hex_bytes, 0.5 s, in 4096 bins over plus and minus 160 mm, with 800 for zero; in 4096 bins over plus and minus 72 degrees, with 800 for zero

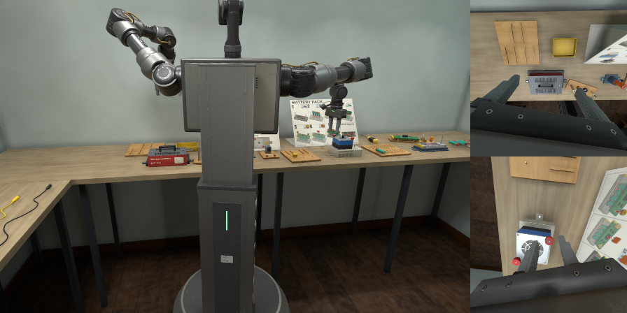R 555 416 1626, 0 100 0, -52 0 85, 38. L -353 218 1613, 0 100 0, 100 0 -8, 110. Base. Camera 1356, 0 34 94, 100 0 0

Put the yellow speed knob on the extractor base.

B6188B7287F87FA5B7A7A800800800800800800000800800800
